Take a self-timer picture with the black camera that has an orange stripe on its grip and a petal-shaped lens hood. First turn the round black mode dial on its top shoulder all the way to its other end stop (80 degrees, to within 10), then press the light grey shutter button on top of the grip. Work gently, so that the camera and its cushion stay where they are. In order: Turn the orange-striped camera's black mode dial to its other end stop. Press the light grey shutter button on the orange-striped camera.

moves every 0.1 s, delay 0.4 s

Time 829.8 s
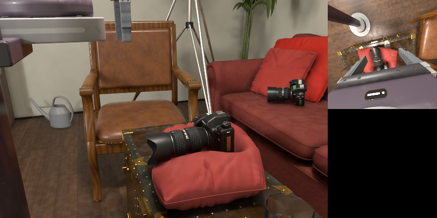C519 R472515443500600500472500596110e480401402

hold
R502501499500502500500
R506502498501506500500
R513504496502512499500
R521506494503519498500
R530509491504527498500
R538513488505534499460
R545517484506537499460
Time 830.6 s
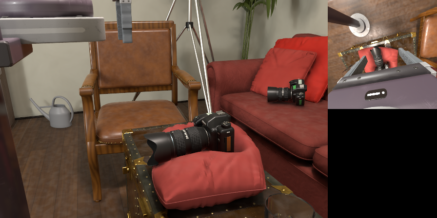C519 R475516442500600501480499598110e480400401

R551521482507538499460
R553523481508538499460
R553525481508538500460
R552527481508538501463
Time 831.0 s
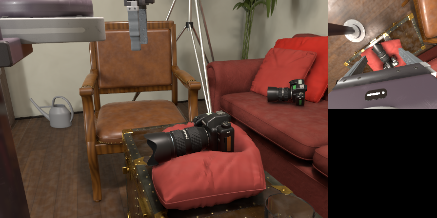C519 R487520438503600506517494598110e479400401

R552530482508538501500
R551531483509538502500
R549533485509538503500e540533505
R545534488510538504500e541534501
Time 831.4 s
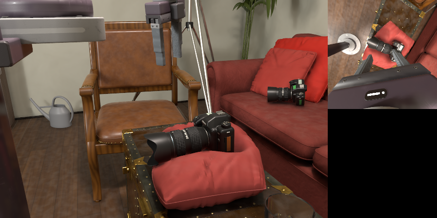C519 R507529431507599514564485575058e482404405

R539533492511537504500e540534496
R533530495511536504500e540531489
R526528498510534505500e536529486
R520524501509528505500e530525486
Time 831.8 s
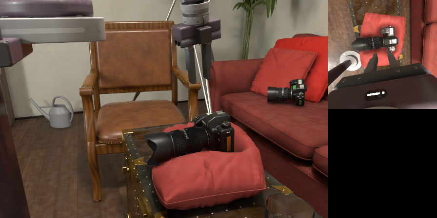C519 R527542424512597520593482531033e497416408

R515520502507523504500e524521488
R510515502506516503500e517516490
R505509502504510502500e511510493
R503506501502505501500
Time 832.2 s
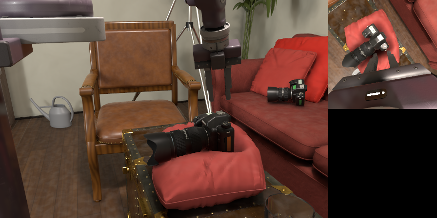C519 R540555423517594528597489477033e516431403

hold
R501502501
R500502501500500500500
hold
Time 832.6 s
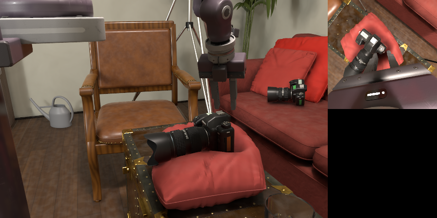C519 R543559424519593530592494461033e521435400

hold
R500501500
R501508502500500501500
R501516504500501501500
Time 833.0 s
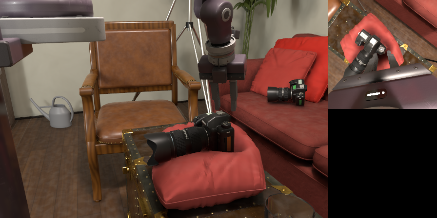C519 R543560424519593530591494460033e521437400

R501522505
R501524506499501501500
R502523506
R502520505
R503515504
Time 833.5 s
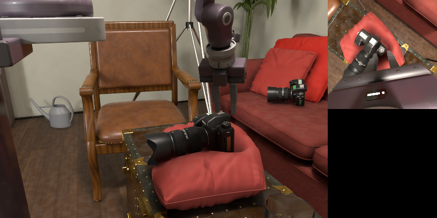C519 R544563425519594530591495460033e522440401

R502510503
R501506502
R501504502
hold
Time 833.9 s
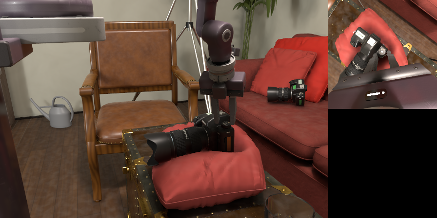C519 R544573427518594529591495459033e523450404

hold
R500500500500500500490
hold
hold
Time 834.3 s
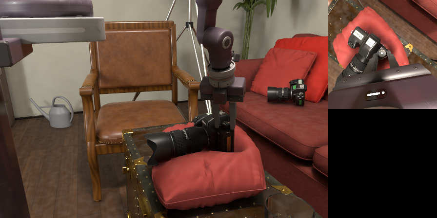C519 R545576428518594529591495459033e523452404

hold
hold
hold
R499500500500496500500
R500500499500490499500
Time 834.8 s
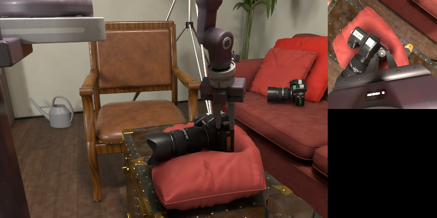C519 R545576428518594529591495459026e523452404

R500500499499482499500
R501500499498475499500
R502500500498470498500
R502500500498468498500
R502500500498467498500
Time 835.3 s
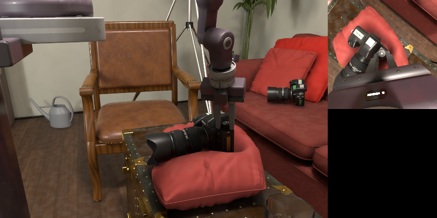C519 R545576428516594530594494467027e525452402

R502500500498467498500
R502500501498467498500
R502500501498468498500
R502500501498468498500e512511478
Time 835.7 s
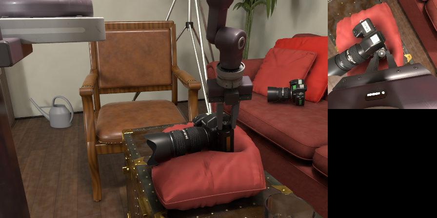C519 R546576428507595532600492502027e529452397

R502500501498468498500e511514478
R502500502498471498500e509515482
R502500502499476498500e506513488
R501500501500483499500e503509494
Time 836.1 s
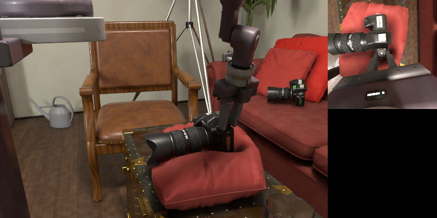C519 R546576428495596529588491546027e534455389

R501500501500490499500e501506497
R500500501500494499500e501503499
R500500501500497500510e500502500
R500500501501499500505
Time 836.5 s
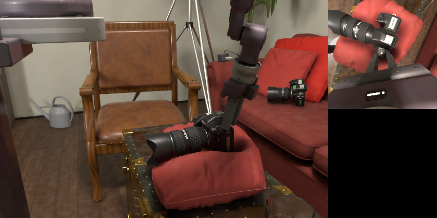C519 R547576428486597521562492578027e537460382

hold
R500500500
hold
hold
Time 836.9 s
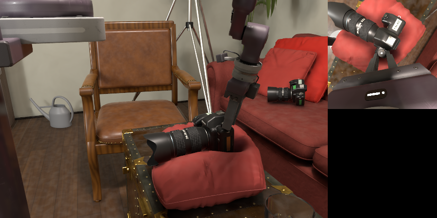C519 R547576428485597519554492584027e538462381

hold
hold
R501497499499499500500
R501493499
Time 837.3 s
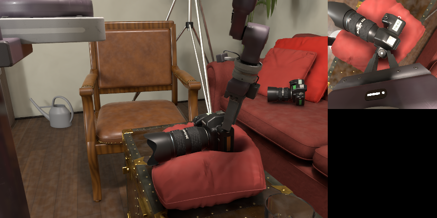C519 R547576429485597520554491584032e538462381

R500485499499499497500
R498480499500500494500
R498484499500500495500e489471518
Re488484521
Re489493521
Re489497520
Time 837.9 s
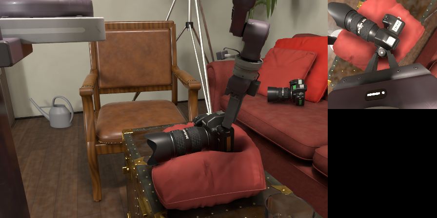C519 R547573428486597519553491585032e537458382

Re489498519
R500500500e489499519
Re489500519
Re488501519
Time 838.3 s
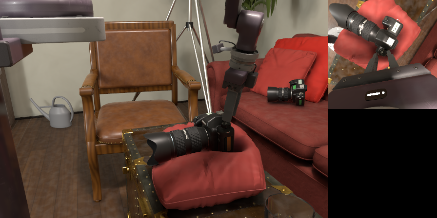C519 R547569428490598519552489584032e533450389

Re487502519
Re487504519
Re486505519
Re485506520
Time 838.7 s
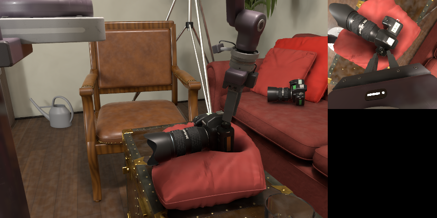C519 R547569428490598519552489585032e528450396

Re484508521
Re482511521
Re481513521
Re480515521
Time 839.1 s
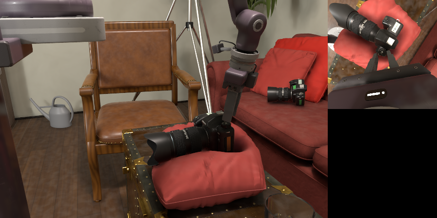C519 R547569428490598519552489585032e523451404

R497497503500500498468e478509521
R489488510500500490500
R479483518500500483500
R469486527499500480500
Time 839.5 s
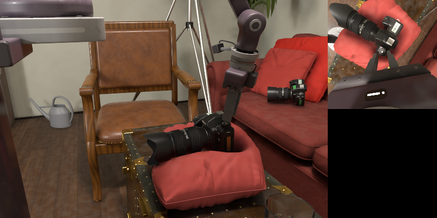C519 R547569428490598519552489585032e516455412

R464495532499500480500
R462503535498500480500e451492521
R465508531498500480500e472497511
R472509526498499481500e495502502
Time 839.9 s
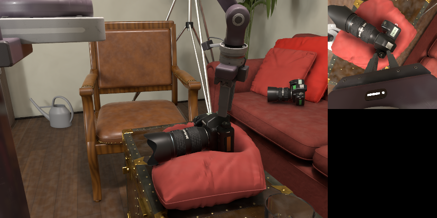C519 R543565432502598519550482585032e504451421

R479506521498499483500e499508502
R487503516499500487500e493511505
R491503511500500491500e489511506
R496503506500500495500e496508503
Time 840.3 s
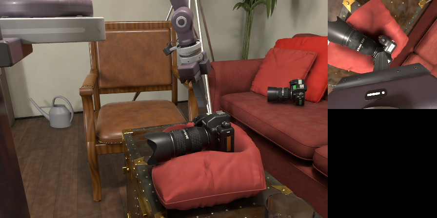C519 R527566446532593517542470585000e487446429

Re503504500
hold
R501500500
hold
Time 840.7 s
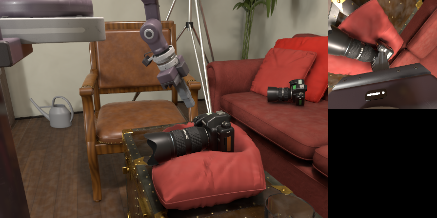C519 R522567451547587516537465586000e485449430

hold
hold
R503506501
R506512503500501499500
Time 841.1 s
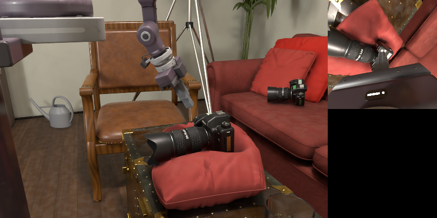C519 R522568452548586516536464586000e485450430

R509516504
R510518504
R509516504
R507513503
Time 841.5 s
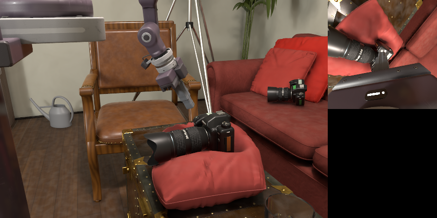C519 R523569452548586516536464586000e486451430

R505509502
R504507501
R502504501
R502503501
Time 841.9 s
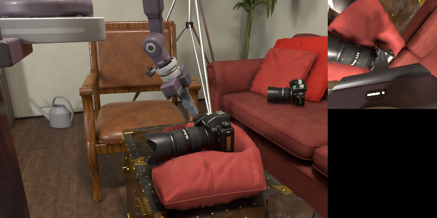C519 R526576454549586515537464586000e488458430

hold
R500501500
R498497499
R496493498
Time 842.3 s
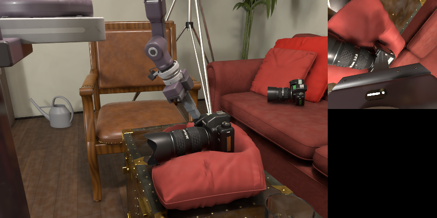C519 R527578454549586515537464586000e489461430

R493489498
R492487497
R494490498
hold
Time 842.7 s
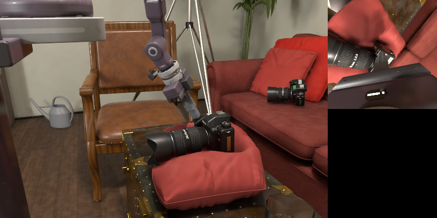C519 R527577454549586515537464586000e489460430

hold
hold
R498496499500500500540
R496490499500500500540
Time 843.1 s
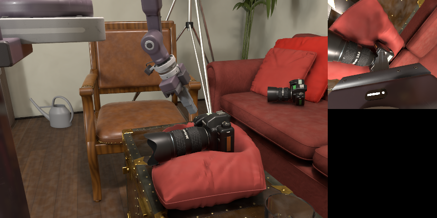C519 R525573453549586515537464586000e487456430

R493480498500500500540
R491472497500500500540e500471495
R491463497500500500540e505464490
R493461497500500500540e505462488
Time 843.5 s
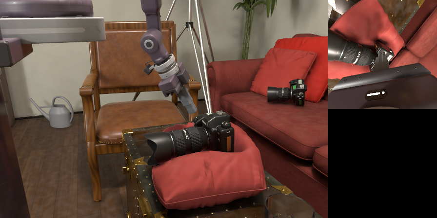C519 R524572453549586515537464586000e487456430

R496463498500500500540
R498467499500500500533
R499475499
R500484500
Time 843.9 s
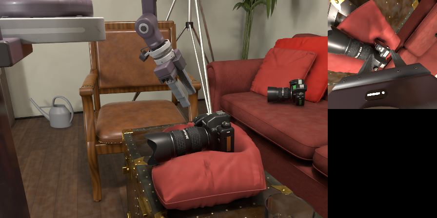C519 R521558452549586516536463586077e487441427

hold
hold
R500500500
hold
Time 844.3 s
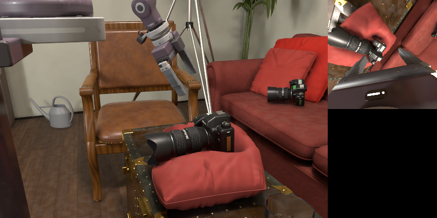C519 R520548452549586516536463586110e487432424

hold
hold
hold
hold
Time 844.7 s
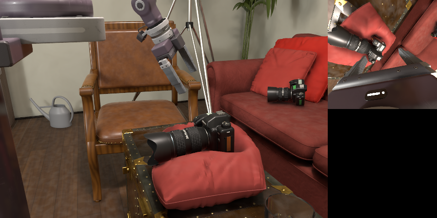C519 R520547452549586516536463586110e487431423

hold
hold
hold
hold
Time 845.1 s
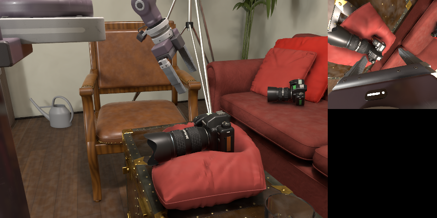C519 R520547452549586516536463586110e487431423

hold
hold
hold
hold
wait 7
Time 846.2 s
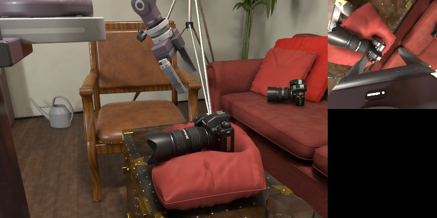C519 R520547452549586516536463586110e487431423

hold
hold
hold
hold
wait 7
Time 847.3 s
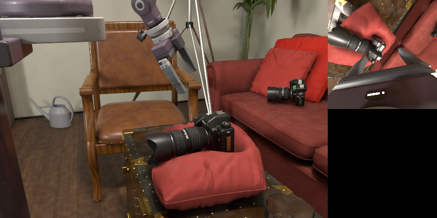C519 R520547452549586516536463586110e487431423

hold
hold
hold
hold
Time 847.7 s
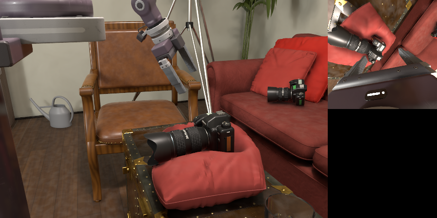C519 R520547452549586516536463586110e487431423

hold
hold
hold
hold
